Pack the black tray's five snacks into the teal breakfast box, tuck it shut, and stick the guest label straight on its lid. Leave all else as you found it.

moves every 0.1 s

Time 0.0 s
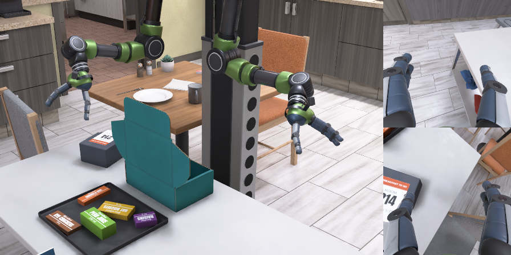C524 R388660663465576446406467514126t500425646i512574647m488574647e455624751 L597659586538553424410501456126t500575645i512426647m488426647e531623696

R501499501t500501500i500499500m500499500 L500499501t500499500i500501500m500501500
R507495498499504499500t500509500i500491500m500491500 L489496500501504500500t500491500i500509500m500509500
R516489493497511498500t500512500i500488500m500488500 L470491498503511500500t500488500i500512500m500512500
R525483489495517497500t500511499i500489499m500489499 L453487497504518500500t500489500i500511500m500511500
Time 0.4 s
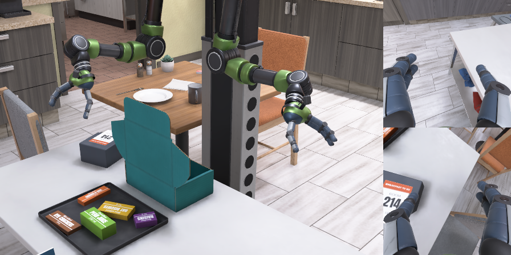C524 R389658662464576447407468518115t500433646i512565647m488565647e457624752 L593658585535554423408502460116t500567646i512434647m488434647e530623697

R530481488494520496500t500510499i500490499m500490499 L445485496505521500500t500489500i500511500m500511500
R531479487493520496500t500511500i500489500m500489500 L443484496505522500500t500489500i500511500m500511500
R530479487493520495500t500512500i500488500m500488500 L442484495506522500500t500489500i500511500m500511500
R530479487493520496500t500512500i500488500m500488500 L442484495506522500500t500489500i500511500m500511500
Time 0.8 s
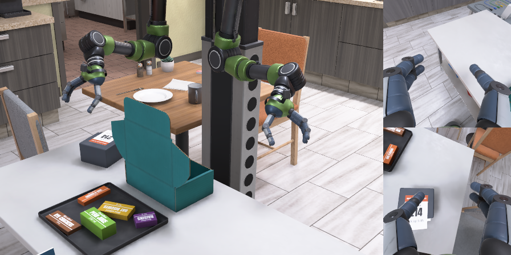C524 R399652657455575451413475542088t500447646i512552647m488552647e463625756 L574653583516558420401504484089t500554646i512448647m488448647e532622700

R530480486493520496500t500512500i500488500m500488500 L442484495506522500500t500489500i500511500m500511500
R530480487493521496500t500512500i500488500m500488500 L442484495505522500500t500489500i500511500m500511500
R530479487493521496500t500504500i500497500m500497500 L442484495505522500500t500489500i500511500m500511500
R530479487493520495500t500513498i500490499m500490499 L442484495505522500500t500489500i500512500m500512500
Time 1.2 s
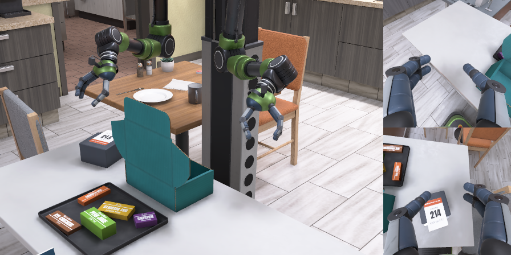C524 R409645652447574458425483564062t500460645i512539647m488539647e467625759 L553648581496564423401505509063t500540646i512461647m488461647e537623700

R530479486493520496500t500503500i500498500m500498500 L442484495506523500500t500488500i500512500m500512500
R530479486493520496500t500513498i500489499m500489499 L442483494506523500500t500488500i500512500m500512500
R530479486493521496500t500497501i500501501m500501501 L442483494506522500500t500495499i500504499m500504499
R530480487493521495500 L442483494505522500500t500487496i500511497m500511497
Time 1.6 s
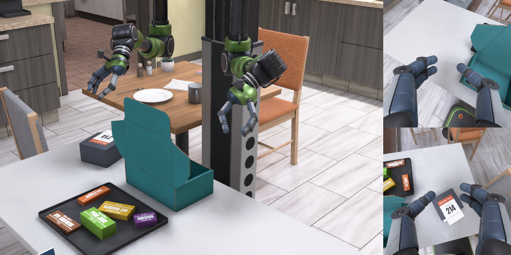C524 R420637647441574467445493583049t500467645i512533647m488533647e467625758 L530643579476569432407504537037t500527645i512473646m488473646e542625693

R530480487493520495500t500494501 L441483494505522500500t500496499i500503499m500503499
R524483490494516496500 L441483494505522501500t500488497i500509498m500509498
L441483494506522501500t500503501i500498501m500498501
L453487496505518501500t500494499i500504500m500504500
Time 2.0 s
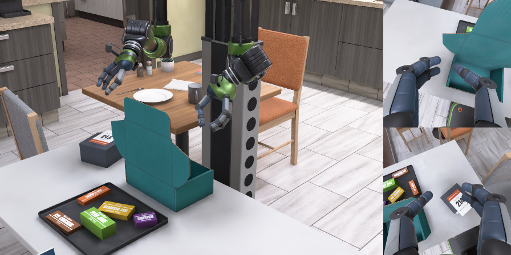C524 R427632644439574473459500591056t500463645i512536647m488536647e467625754 L510637577460573445420501559024t500520644i512479645m488479645e545625680

R501499501500501500500 L472491499503511500500t500506502i500497502m500497502
Li500498501m500498501
L498498502
hold
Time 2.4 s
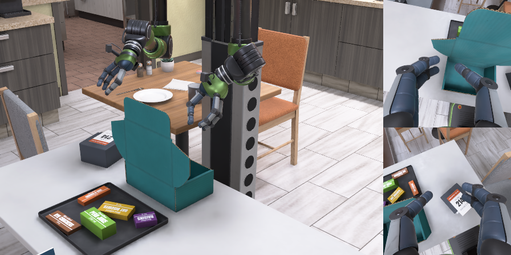C524 R428632644439574473460500592056t500463645i512536647m488536647e467625753 L505636576457574449423500564029t500524645i512477646m488477646e545625675

hold
hold
hold
R499499502
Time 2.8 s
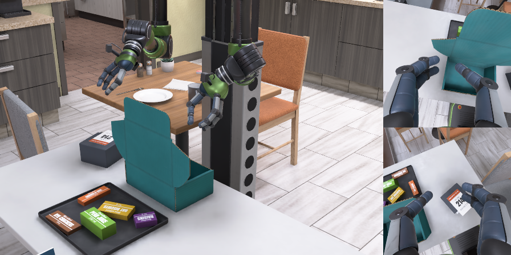C524 R428632644439574473460500592056t500463645i512536647m488536647e467625753 L505636576457574449424500564030t500524645i512477646m488477646e545625674

L500498502
hold
hold
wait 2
R499500502
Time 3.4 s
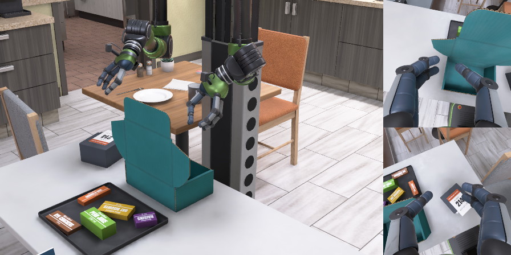C524 R427632644439574473460500592056t500463645i512536647m488536647e467625754 L505636576457574449424500564030t500524645i512477646m488477646e545625674

L500499502
R499500503 L499499503 B500501500
R499499504 L498499504 B500502501
R498499504 L498499504 B501503501
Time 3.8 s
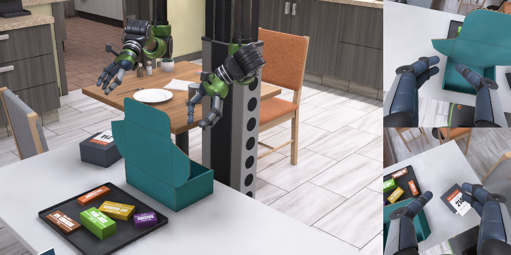C524 R427632644439574473460500592056t500463645i512536647m488536647e467625754 L505636577457574449423500564030t500524645i512477646m488477646e545625675

R498499505 L498499504500501500500 B501503501
R497500505 L496500504 B501504501
R496500506 L495500505 B500504501
R496500507500501500500 L495499506 B500504501
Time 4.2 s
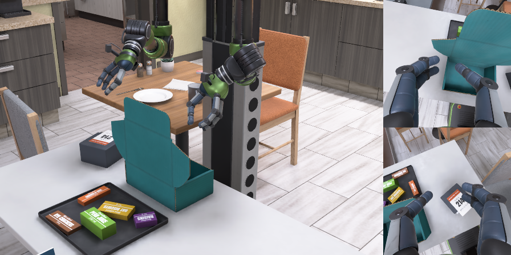C524 R427632644439574473460500591056t500463645i512536647m488536647e468625753 L505636576457574449424500565030t500524645i512477646m488477646e546625674

R496499508 L495499507 B501505502
R495499510 L494498508 B501506502
R494499509 L493499508 B501507502
R494499509 L493499508500501500500 B501507502
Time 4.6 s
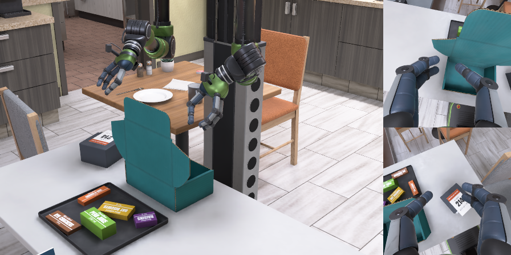C524 R427632644439574473460500592056t500463645i512536647m488536647e469625753 L505636576457574449423500564030t500524645i512477646m488477646e548625674

R494499510 L492499509 B501507502
R493500511500501500500 L491499510 B501508502
R492500513 L491499511 B502508503
R492499513 L490499511 B502509503
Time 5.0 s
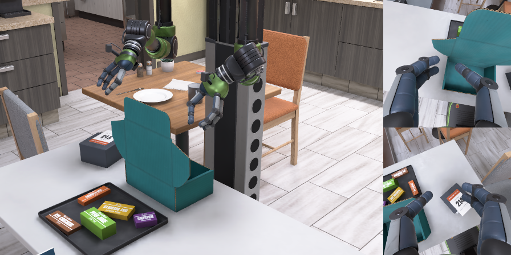C524 R427632644439574473460500592056t500463645i512536647m488536647e472625752 L505636576457574449423500564030t500524645i512477646m488477646e550625674

R491499513 L490500511500501500500 B501509503
R491500513500501500500 L489500511 B501510503
R491500515 L489500512 B502511503
R491499515 L488499513500501501500 B502511503
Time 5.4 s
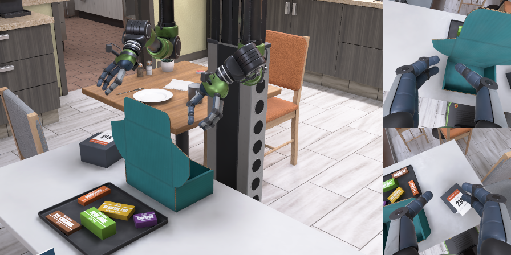C524 R427632644439575473460500591056t500463645i512536647m488536647e475625752 L505636576457575449423500564030t500524645i512477646m488477646e553625673

R490499515500501500500 L488499513 B502511503
R489500516 L487499514 B502512504
R488500517500501500500 L486499515500501500500 B502513504
R488499517 L486499515 B502513504
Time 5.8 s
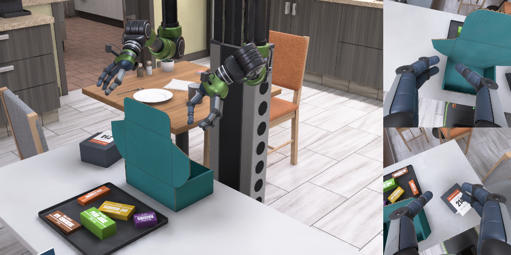C524 R427632644439575473459500591056t500463645i512536647m488536647e478625750 L505636576457574449423500564030t500524645i512477646m488477646e557625673

R488499517500501501500 L487499514500502500500 B502513504
R488500518 L486500515 B502513504
R487499519500502501500 L485500516 B502514504
R487499519 L484499517 B502514504
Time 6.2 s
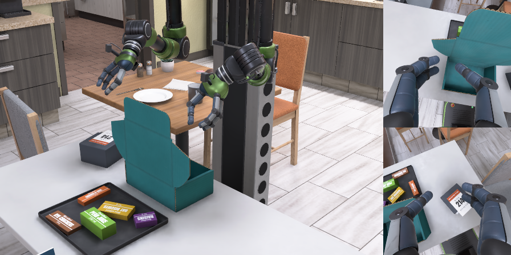C524 R427632644439574473460500591056t500463645i512536647m488536647e483625749 L505636576457575449424500564030t500524645i512477646m488477646e562625672

R487499520500502500500 L484499517500501500500 B502515504
R487500520 L484499517 B502515505
R486499521 L484499517500502500500 B503515505
R486500521500501500500 L483499517 B503515505
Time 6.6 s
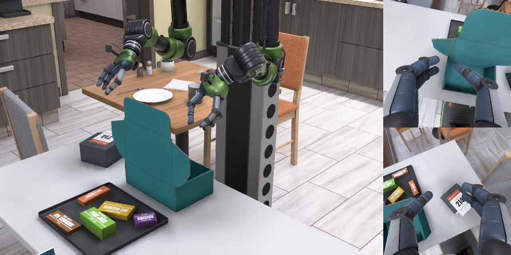C524 R427632644439574473459500591056t500463645i512536647m488536647e489624747 L505636576457575449423500564030t500524645i512477646m488477646e568625670

R485499521 L482499518 B503516505
R485500521500502500500 L482500519500501501500 B502517505
R485499522 L483500519500502501500 B502517505
R485499522 L483499519 B502517505
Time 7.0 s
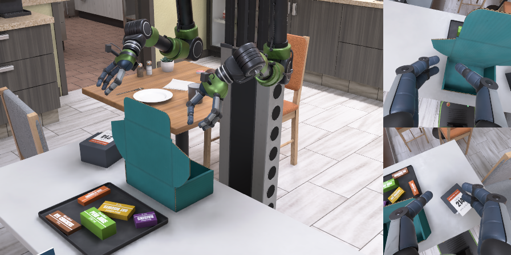C524 R427632644439574473460500591056t500463645i512536647m488536647e496624743 L505636576457574449424500564030t500524645i512477646m488477646e576624667

R485499523500502500500 L482499519 B503517505
R484500523 L481499519500502500500 B503517505
R484500523 L481500519 B503517505
R484500523500501501500 L481500519 B503517505
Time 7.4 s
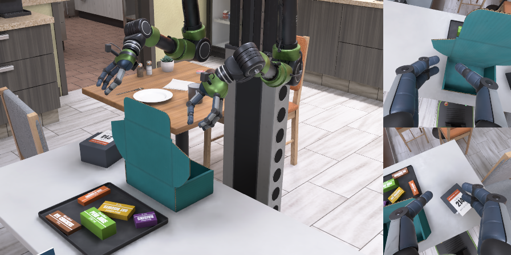C524 R427632644439575473459500591056t500463645i512536647m488536647e504623737 L505636576457575449424500565030t500524645i512477646m488477646e583624663

R484499523500502501500 L481499520500501500500 B503518505
R484499524 L481499520 B503518506
R484499523 L481499520500502501500 B502518506
R484499523500501500500 L481499520500502501500 B502518505
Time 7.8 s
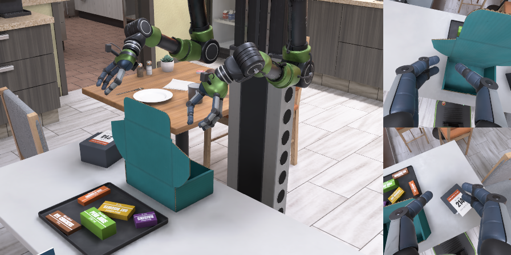C524 R427632644439574473459500591056t500463645i512536647m488536647e512623730 L505636576457575449423500564030t500524645i512477646m488477646e591624658

R484499524500502500500 L480499521 B503518505
R483499524 L480499521500502500500 B503518506
R483500524 L480500520 B503518506
R483500524500502500500 L480500520500502500500 B503518505
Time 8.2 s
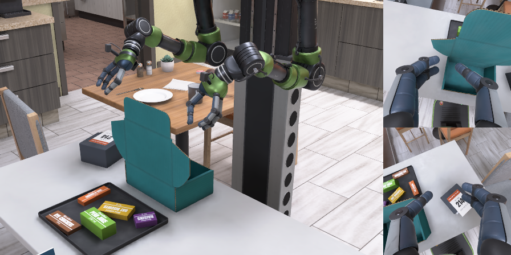C524 R427632644439574472459501591056t500463645i512536647m488536647e519623722 L505636576457575449423500564030t500524645i512477646m488477646e599624652

R484500524 L480500520 B503518505
R483499524501502500500 L480499521500502501500 B503518506
R483499524 L480499521 B503518506
R483499524500502500500 L481499520 B503518505
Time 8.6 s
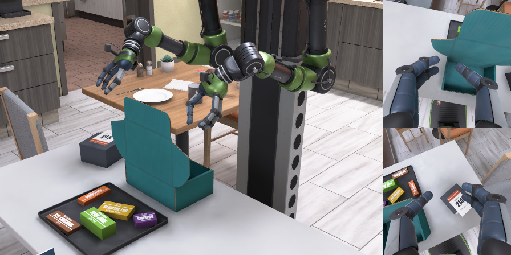C524 R426632644439574473459500591056t500463645i512536647m488536647e525623712 L505636577457574449423500564030t500524645i512477646m488477646e605624644

R484500524 L480500520500501500500 B503518505
R484500524500502500500 L481500520500502500500 B503518506
R484499523 L481500520 B503518506
R484499523 L481499520500502500500 B502518505
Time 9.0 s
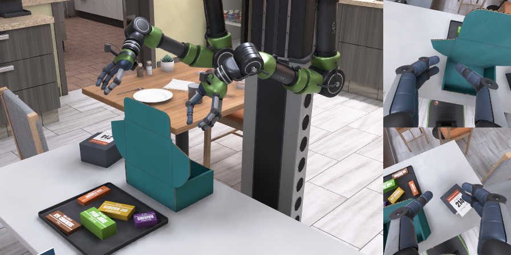C524 R426632644439574473459500591056t500463645i512536647m488536647e529623702 L505636577457574449423500564030t500524645i512477646m488477646e611624637

R484499523500502500500 L481499520 B502518505
R484499523 L481499520 B503518505
R485500523 L482499520500502501500 B503517505
R485500522 L482500519 B503517505
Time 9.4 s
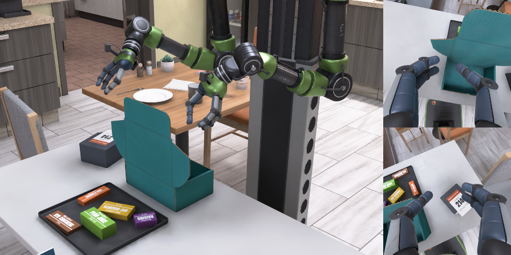C524 R426632644439574472459501591056t500463645i512536647m488536647e531624693 L504636577457574449423500564030t500524645i512477646m488477646e615625629

R484500522501502500500 L481499518 B503517505
R485499522 L482499518500501500500 B503517505
R485499522500502501500 L483499518500502500500 B502516505
R486499522 L483500519 B502516505
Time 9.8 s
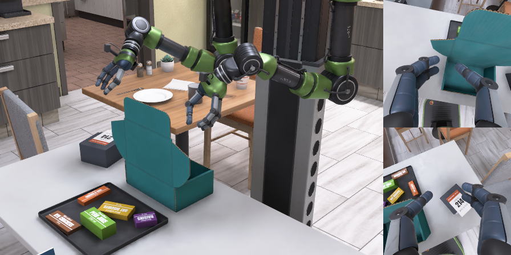C524 R426632644439574473460500592056t500463645i512536647m488536647e532625686 L504636577457574449424500565030t500524645i512477646m488477646e617625623

R486499522500501500500 L483499519 B502516505
R486499521500501500500 L483499518500501500500 B503515505
R486499520 L484499517 B503515505
R487500519500502500500 L484499516500502500500 B502515505
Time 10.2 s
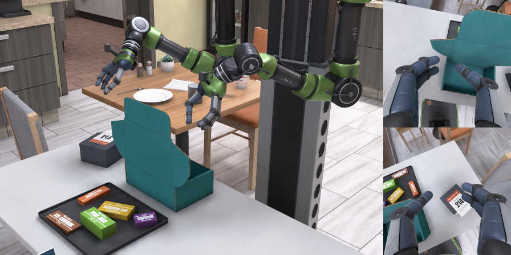C524 R426632644439574472459501591056t500463645i512536647m488536647e532625679 L504636577457574449423500564030t500524645i512477646m488477646e619625617

R487499519 L485500516 B502515504
R489499519 L486500516 B502514504
R489498519 L486499516 B502513504
R488499518500501500500 L486499515500501500500 B502513504
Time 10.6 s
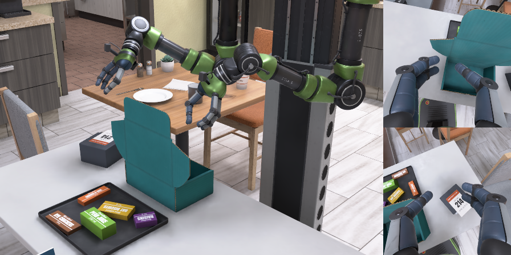C524 R426632645439574472459500591056t500463645i512536647m488536647e532625674 L504636577457574448423500564030t500524645i512477646m488477646e620625612

R488500517 L486499515 B502513504
R488500516501502500500 L486499514500502501500 B502513504
R490499515 L488499513 B502512504
R491499516 L489499513 B502512503
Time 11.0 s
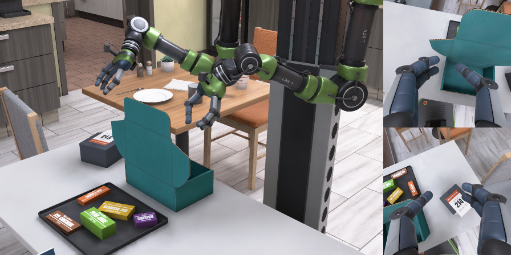C524 R426633645439575473460500591056t500463645i512536647m488536647e532625670 L504636577457574449424500565030t500524645i512477646m488477646e621625609

R491498515500501501500 L489499513500501500500 B502511503
R491499515 L489499513 B502511503
R492499514500501500500 L490500512 B502510504
R492499513 L490500511500501500500 B501510503
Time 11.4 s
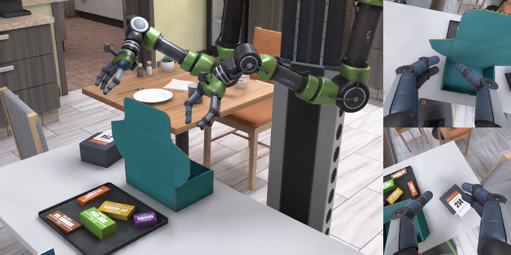C524 R425632645439574473460500591056t500463645i512536647m488536647e531625667 L503636577457574449423500564030t500524645i512477646m488477646e621625605

R493499512500501500500 L491499510 B501509503
R494499512 L492499510 B501509502
R494499511 L493499510 B502508503
R494499510500501500500 L493499509 B501507502
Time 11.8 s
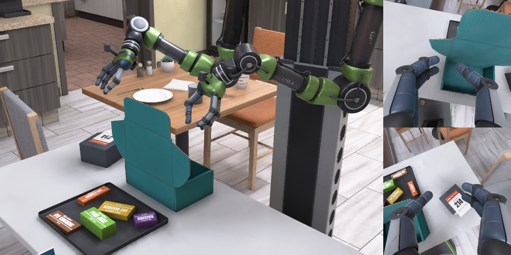C524 R426632645439574473460500591056t500463645i512536647m488536647e531625664 L504636578457574449423500564030t500524645i512477646m488477646e622624603

R494499509 L493499508500501500500 B501507502
R495499509 L493500507 B501507502
R496498509 L495499507 B501506502
R497498507 L496499506 B501505502
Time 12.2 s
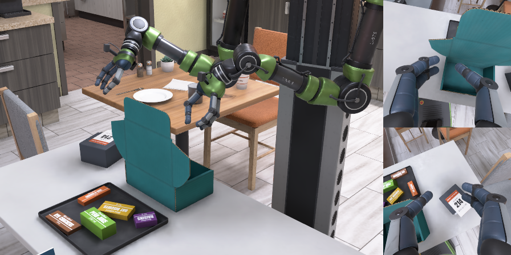C524 R425632645439574473460500592056t500463645i512536647m488536647e531625663 L503636578457574449424501564030t500524645i512477646m488477646e622624602

R496499507 L496499506500501501500 B501505501
R497500506 L496499506 B501505501
R498499505500501500500 L497500505 B501504501
R499499504 L498499504 B500503501
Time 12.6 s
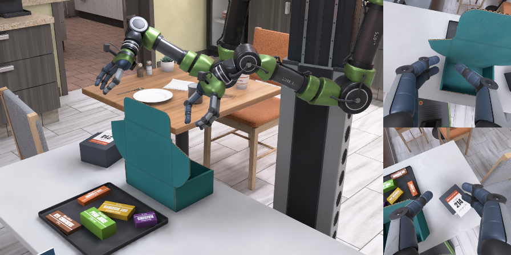C524 R425633645439574473460500591056t500463645i512536647m488536647e531624662 L503636578457574449424500565030t500524645i512477646m488477646e622624601

R499499504 L498499503 B500502501
R499499504 L499499503 B500502501
hold
R500499502 L500500501
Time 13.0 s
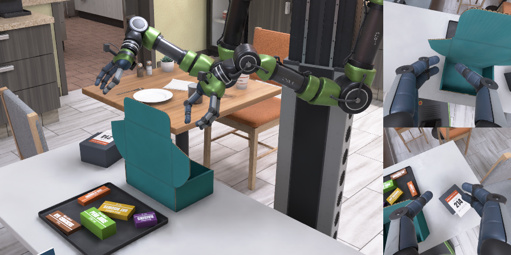C524 R425632646439574473460500592056t500463645i512536647m488536647e530624661 L503636578457574449424500565030t500524645i512477646m488477646e622624600

hold
R501499501
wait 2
R502500500 L502500500
R502504500e500505500 L502504500e500505500
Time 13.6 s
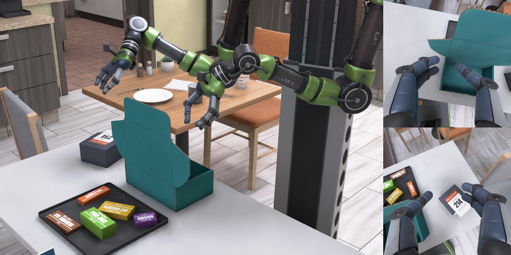C524 R425633646439574473460500592056t500463645i512536647m488536647e530624662 L503636578457574449424500565030t500524645i512477646m488477646e622624600

R501511500e499512500 L502511500e499512500
R501519501e499520500 L501520500e499520500
R501526501e500525500 L501527501e500525500
R501531501e502527500 L501531501e501527500
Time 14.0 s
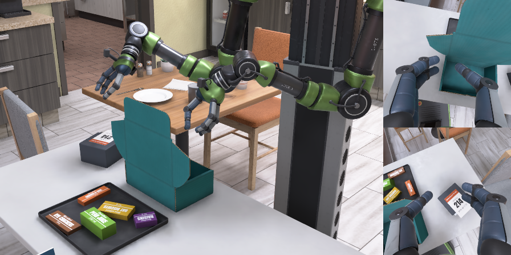C524 R425638646439575473460500592056t500463645i512536647m488536647e530630662 L503642578457574449424500565030t500524645i512477646m488477646e622629600

R502531500e502527500 L502531501e501527500
R502528500e501527500 L502529500e501527500
R502525500e500527500 L502526500e500527500
R502526500e500527500 L501526500e499527500
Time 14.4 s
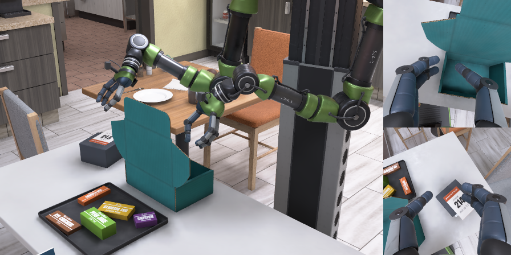C524 R425649646439574473460500592056t500463645i512536647m488536647e531639661 L503653578457574449424500565030t500524645i512477646m488477646e622639600

R501525500e499527500 L501525500e499527500
R501526500e500527500 L501526500e499527500
R501525501e499527500 L501526500e500527500
R501525501e500527500 L502526501e500527500
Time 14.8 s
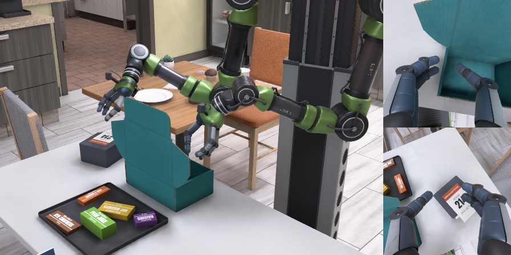C524 R425658646439574473460500592056t500463645i512536647m488536647e531648661 L503662578457574449424500565030t500524645i512477646m488477646e622648600

R502522501e498526500 L502523501e499526500
R502516500e497524501 L502517501e497524500
hold
R501502500 L501502500
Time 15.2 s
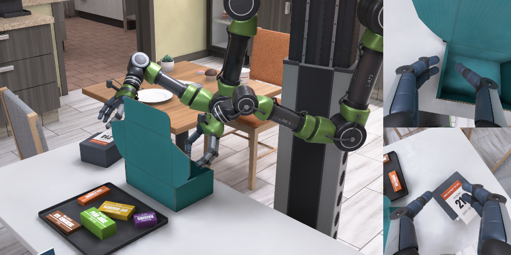C524 R425665646439574473460500592056t500463645i512536647m488536647e530656662 L503668578457574449424500565030t500524645i512477646m488477646e622656600

hold
hold
hold
L501513495500504500500t500497500i500503500m500503500
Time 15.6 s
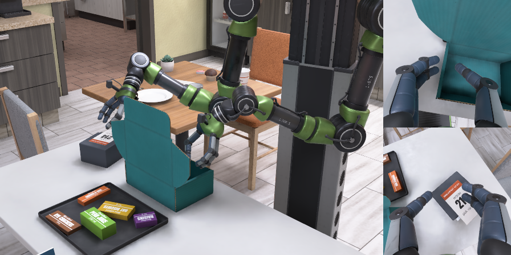C524 R425665646439574473460500592056t500463645i512536647m488536647e530657662 L503668578456574449424500565030t500524645i512477646m488477646e622656600

L499527491500508500500t500496499i500503499m500503499
L499536488500509500500t500498500i500502500m500502500
L498536489500507500500t500496499i500504499m500504499
L498533492501504500500t500501500i500499500m500499500
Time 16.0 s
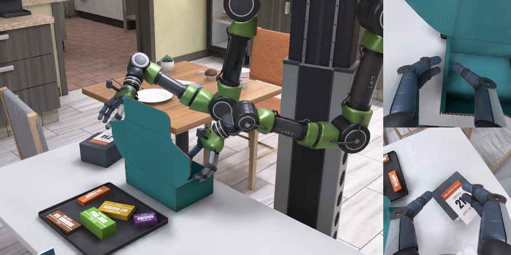C524 R425665646439575473460500592056t500463645i512536647m488536647e530657662 L502680574452574453430500571022t500520645i512481646m488481646e624657600

L498529494t500496499i500503499m500503499
L503520493500501500500t500499501i500502501m500502501
L510510489t500497501i500503501m500503501
L521503480t500497501i500503501m500503501
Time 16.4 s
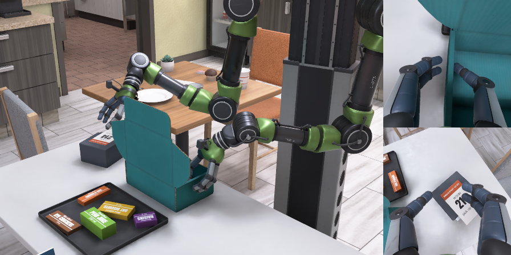C524 R425665646439575473460500592056t500463645i512536647m488536647e530657662 L503686571452574454431500572019t500519645i512483647m488483647e626657599

R503500497 L531500470t500501500i500505500m500505500
R510502478501501497500 L538499462i500505500m500505500
R518504457502502494500 L543499458i500505500m500505500
R525506442503503491500 L544499456i500505500m500505500
